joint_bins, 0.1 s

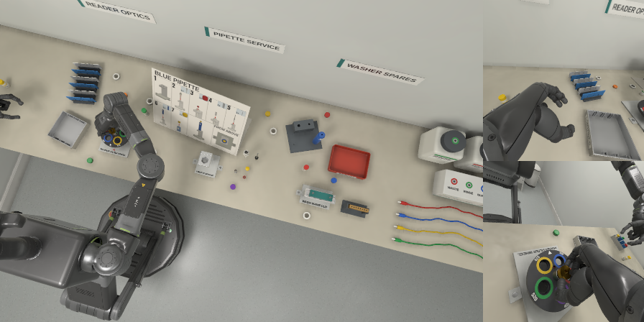R joints 82 4 -79 54 111 -86 -84, 487 57 68, 0 0 -100, -67 74 0, 13, tips 17 27 107, 17 66 108, 6 43 74, -10 40 66, -21 39 59. L joints 83 94 -89 97 129 -36 6, 458 442 142, 14 -66 -74, -98 -20 0, 46, tips 15 -16 124, 23 -77 125, 6 -77 125, -10 -40 66, -21 -39 59. Torso joints 255. Base. Camera 274 -586 1357, 18 4 -98, 26 -97 0

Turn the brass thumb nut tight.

127 141 125 152 114 154 173 0 128 132 126 129 122 126 128 128 126 128 128 126 128 128 126 128 128 128 128 128 128 128 121 128 128 128 128 128 128 128 128 128 128 128 128 128 128 128 128 128 128 128
